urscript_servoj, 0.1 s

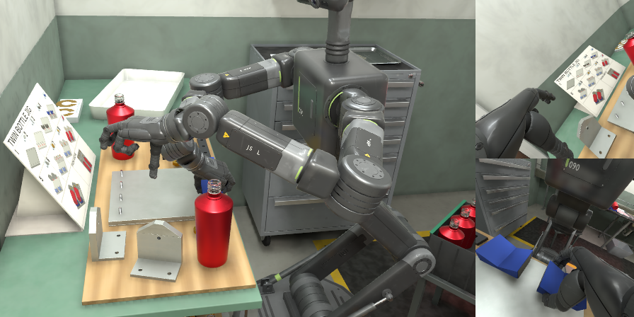R joints 84 -8 -93 63 113 -111 -100, 358 46 56, 0 -30 -95, -100 -2 1, 52, tips 15 12 124, 24 79 126, 6 79 126, -10 43 56, -22 42 51. L joints 92 68 -70 100 90 -45 3, 573 281 287, 36 -22 -91, -78 46 -42, 96, tips 16 12 123, 24 -105 124, 6 -106 125, -10 -40 66, -21 -39 60. Torso joints 253. Base. Camera 545 1196 762, -19 -87 -46, -98 19 5
servoj([1.4627, -0.1320, -1.6188, 1.1040, 1.9729, -1.9309, -1.7424]) # right
rq_move(116) # right
set_thumb([0.015, 0.012, 0.124]) # right
set_index([0.024, 0.079, 0.126]) # right
set_middle([0.006, 0.079, 0.126]) # right
set_ring([-0.010, 0.043, 0.056]) # right
set_little([-0.022, 0.042, 0.051]) # right
servoj([1.6013, 1.1843, -1.2265, 1.7486, 1.5646, -0.7917, 0.0490]) # left
rq_move(0) # left
set_thumb([0.016, 0.012, 0.123]) # left
set_index([0.024, -0.105, 0.124]) # left
set_middle([0.006, -0.106, 0.125]) # left
set_ring([-0.010, -0.040, 0.066]) # left
set_little([-0.021, -0.039, 0.060]) # left
set_torso([0.253])
set_base([0.000, 0.000, 0.0000])

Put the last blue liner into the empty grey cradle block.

servoj([1.4621, -0.1325, -1.6185, 1.1046, 1.9717, -1.9299, -1.7437]) # right
rq_move(152) # right
set_thumb([0.015, 0.013, 0.124]) # right
set_index([0.024, 0.079, 0.127]) # right
set_middle([0.006, 0.078, 0.126]) # right
set_ring([-0.011, 0.042, 0.056]) # right
set_little([-0.021, 0.042, 0.051]) # right
servoj([1.6010, 1.1847, -1.2263, 1.7484, 1.5655, -0.7913, 0.0481]) # left
set_index([0.024, -0.106, 0.125]) # left
set_middle([0.006, -0.107, 0.125]) # left
set_base([0.000, 0.000, 0.0001])
